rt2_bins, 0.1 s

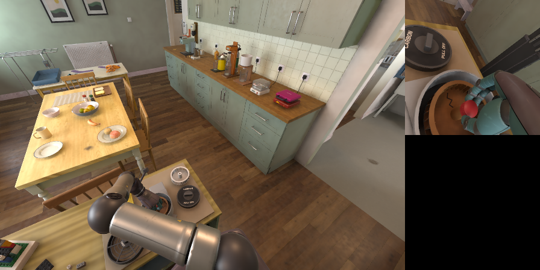R 511 129 884, 0 1 -100, -78 -62 0, 22, tips 15 28 124, 24 65 126, 6 65 125, -10 40 64, -21 39 57. Base. Camera 17 113 1763, 66 -38 -65, -49 -87 0

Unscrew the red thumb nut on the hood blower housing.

0 128 128 128 128 127 168 238 128 128 128 128 128 128 128 128 128 128 128 127 128 128 128 128 128 128
